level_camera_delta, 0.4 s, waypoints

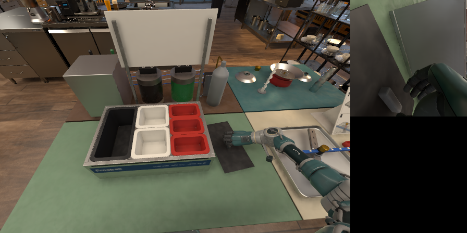R 311 687 418, -18 80 58, -98 -7 -21, 36, tips 15 21 124, 21 73 125, 4 72 125, -12 72 121, -28 75 109. Base. Head -2 49. Camera 743, 0 75 66, 100 0 0

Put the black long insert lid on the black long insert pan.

R499517504500500500499t500500500i500500500m500500500l500499500 B500500500
